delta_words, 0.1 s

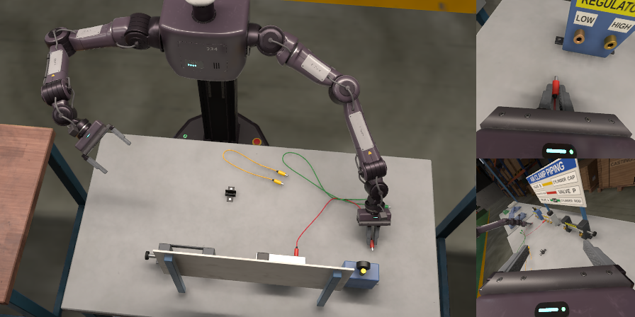R -416 1629 813, 76 39 -52, -65 36 -67, 110. L 461 1938 622, 1 74 -67, -100 0 -1, 13. Base. Camera 1954, -1 90 44, 100 1 0

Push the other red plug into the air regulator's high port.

R near 1 L left 1 up 18 near 1 cw 1 close 13 B500500500
